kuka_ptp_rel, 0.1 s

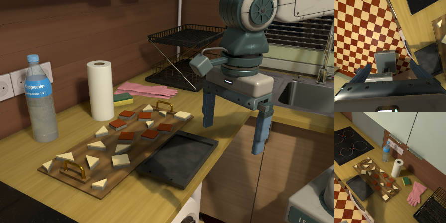R joints 16 5 -3 92 0 83 -18, 459 -132 284, 0 0 -100, 0 -100 0, 110. Torso joints 488. Base. Camera 861 175 559, -57 -70 -43, -78 62 2

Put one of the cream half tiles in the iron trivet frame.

PTP_REL {A1 0.02, A2 0.08, A3 -0.01, A4 -0.07, A5 0.01, A6 0.01, A7 -0.03}
SET_base({forward 10.0, left -0.2, turn_left -2.60})
